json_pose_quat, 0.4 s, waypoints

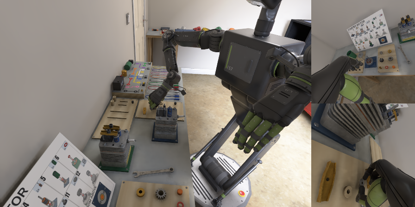R 401 -267 15, 21 -31 -93, 88 48 3, 8, tips 18 30 107, 18 62 108, 6 44 66, -9 40 58, -21 39 53. L 405 344 339, 0 0 -100, -100 0 0, 96, tips 15 12 123, 21 -106 124, 4 -106 125, -13 -107 122, -28 -104 102. Base. Camera 780 530 652, -36 -74 -56, -90 43 2
{"right": {"position": [0.401, -0.267, 0.015], "rotation": [0.171, 0.502, 0.844, -0.083], "gripper": 0.008, "thumb": [0.018, 0.030, 0.107], "index": [0.018, 0.062, 0.108], "middle": [0.006, 0.044, 0.066], "ring": [-0.009, 0.040, 0.058], "little": [-0.021, 0.039, 0.053]}, "left": {"position": [0.405, 0.344, 0.339], "rotation": [0.002, 0.707, -0.707, 0.000], "gripper": 0.096, "thumb": [0.015, 0.012, 0.123], "index": [0.021, -0.106, 0.124], "middle": [0.004, -0.106, 0.125], "ring": [-0.013, -0.107, 0.122], "little": [-0.028, -0.104, 0.102]}, "base": [0.000, 0.000, 0.000]}

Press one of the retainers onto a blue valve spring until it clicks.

{"right": {"position": [0.400, -0.267, 0.027], "rotation": [0.171, 0.501, 0.844, -0.083], "gripper": 0.000, "thumb": [0.018, 0.036, 0.104], "index": [0.019, 0.054, 0.104], "middle": [0.006, 0.045, 0.063], "ring": [-0.010, 0.041, 0.057], "little": [-0.021, 0.040, 0.052]}}
